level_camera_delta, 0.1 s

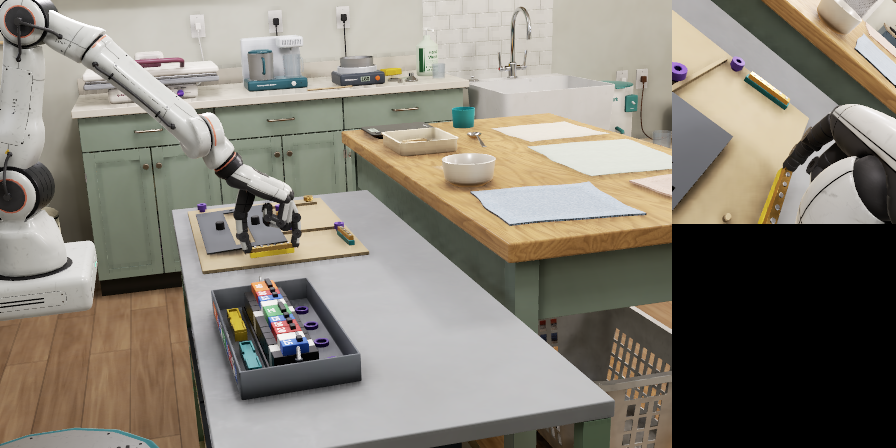R -174 552 1817, 0 100 0, 96 0 27, 56, tips 22 15 177, 22 123 178, 9 62 91, -14 59 81, -31 59 74. Base. Camera 605, -1 27 96, 100 5 0

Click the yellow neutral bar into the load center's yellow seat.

R497472472501512501485t501515499i501484500m500501499r500501499l500500499 B500500500
